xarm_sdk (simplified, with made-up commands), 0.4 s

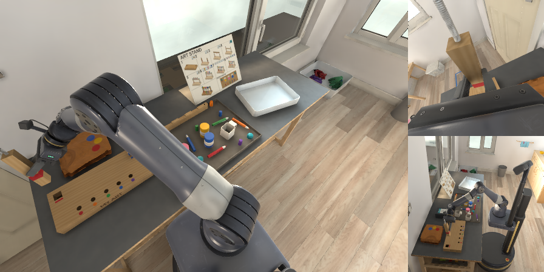R 530 470 243, -10 85 -51, 99 2 -16, 29. Base. Camera 5 117 784, 51 -31 -80, -52 -86 0
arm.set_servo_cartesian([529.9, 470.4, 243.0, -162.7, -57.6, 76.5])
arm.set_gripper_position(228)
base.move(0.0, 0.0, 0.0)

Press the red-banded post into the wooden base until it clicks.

arm.set_servo_cartesian([525.6, 506.7, 154.4, -178.7, -60.0, 96.3])
arm.set_gripper_position(149)
base.move(0.2, -0.3, 0.0)
